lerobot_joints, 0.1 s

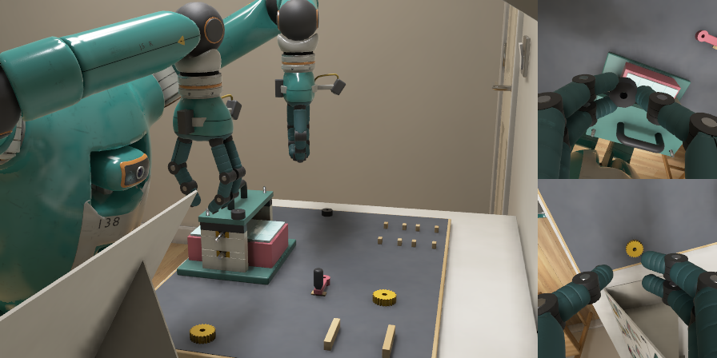R joints 115 72 -63 115 109 -100 77, 433 -172 1010, 0 0 -100, 100 -9 0, 24, tips 0 -21 146, 12 20 146, -12 20 147. L joints 140 68 -95 111 -63 84 3, 448 135 1010, 0 0 -100, 43 -90 0, 13, tips 0 14 145, 12 -16 146, -12 -16 146. Torso joints 400. Base. Camera 898 -932 1285, -42 87 -27, 90 43 -2
{"right_j1.pos": 115.2, "right_j2.pos": 72.1, "right_j3.pos": -63.3, "right_j4.pos": 115.2, "right_j5.pos": 109.1, "right_j6.pos": -99.5, "right_j7.pos": 77.5, "right_grip.pos": 19, "right_thumb_x.pos": 0.0, "right_thumb_y.pos": -21.1, "right_thumb_z.pos": 145.5, "right_index_x.pos": 11.5, "right_index_y.pos": 19.7, "right_index_z.pos": 146.3, "right_middle_x.pos": -11.5, "right_middle_y.pos": 20.4, "right_middle_z.pos": 146.9, "left_j1.pos": 140.0, "left_j2.pos": 67.6, "left_j3.pos": -95.3, "left_j4.pos": 110.5, "left_j5.pos": -63.1, "left_j6.pos": 83.7, "left_j7.pos": 3.4, "left_grip.pos": 10, "left_thumb_x.pos": 0.0, "left_thumb_y.pos": 14.4, "left_thumb_z.pos": 144.9, "left_index_x.pos": 11.5, "left_index_y.pos": -15.5, "left_index_z.pos": 146.2, "left_middle_x.pos": -11.5, "left_middle_y.pos": -15.8, "left_middle_z.pos": 146.3, "t1.pos": 400.0, "forward.pos": 0.0, "left.pos": 0.0, "turn_left.pos": 0.0}

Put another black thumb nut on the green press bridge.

{"right_j1.pos": 115.2, "right_j2.pos": 72.1, "right_j3.pos": -63.3, "right_j4.pos": 115.2, "right_j5.pos": 109.1, "right_j6.pos": -99.5, "right_j7.pos": 77.5, "right_grip.pos": 20, "right_thumb_x.pos": 0.0, "right_thumb_y.pos": -21.4, "right_thumb_z.pos": 145.6, "right_index_x.pos": 11.5, "right_index_y.pos": 20.1, "right_index_z.pos": 146.4, "right_middle_x.pos": -11.5, "right_middle_y.pos": 20.5, "right_middle_z.pos": 146.9, "left_j1.pos": 141.9, "left_j2.pos": 65.1, "left_j3.pos": -95.5, "left_j4.pos": 111.5, "left_j5.pos": -61.5, "left_j6.pos": 83.1, "left_j7.pos": 15.8, "left_grip.pos": 0, "left_thumb_x.pos": 0.0, "left_thumb_y.pos": -3.6, "left_thumb_z.pos": 136.3, "left_index_x.pos": 11.5, "left_index_y.pos": -1.5, "left_index_z.pos": 140.6, "left_middle_x.pos": -11.5, "left_middle_y.pos": -1.0, "left_middle_z.pos": 140.4, "t1.pos": 400.0, "forward.pos": 0.2, "left.pos": -0.2, "turn_left.pos": 0.0}
